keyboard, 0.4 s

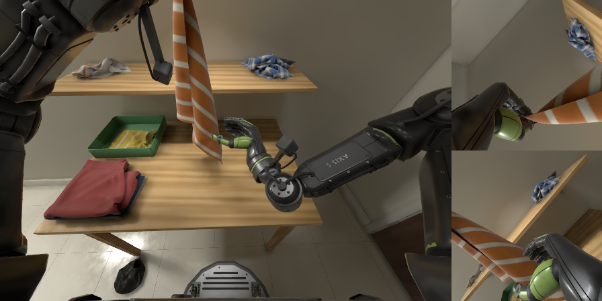R -8 257 331, -88 0 47, 47 0 88, 52, tips 15 13 124, 21 80 126, 4 81 126, -13 80 121, -28 83 109. L -77 -32 411, -32 -8 94, -94 17 -30, 0, tips 13 -38 123, 19 -48 125, 4 -46 125, -13 -47 121, -28 -49 110. Base. Head 0 46. Camera 606, 0 72 70, 100 0 0

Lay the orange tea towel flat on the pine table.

R> a36 w3 e4
